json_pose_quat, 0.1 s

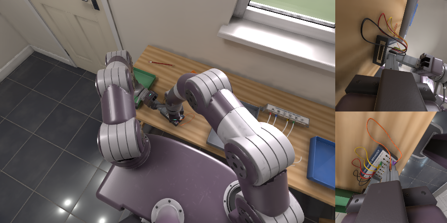R 312 145 56, 1 0 -100, -85 -53 -1, 5. L 344 207 43, -15 -94 -31, -2 -31 95, 0. Camera -5 26 844, 39 18 -90, 42 -91 0
{"right": {"position": [0.312, 0.145, 0.056], "rotation": [0.002, -0.874, 0.485, -0.002], "gripper": 0.005}, "left": {"position": [0.344, 0.207, 0.043], "rotation": [0.584, 0.808, -0.052, -0.058], "gripper": 0.000}}

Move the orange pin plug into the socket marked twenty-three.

{"right": {"position": [0.313, 0.145, 0.049], "rotation": [0.003, -0.875, 0.485, -0.001], "gripper": 0.000}, "left": {"position": [0.343, 0.207, 0.034], "rotation": [0.572, 0.817, -0.048, -0.063]}}
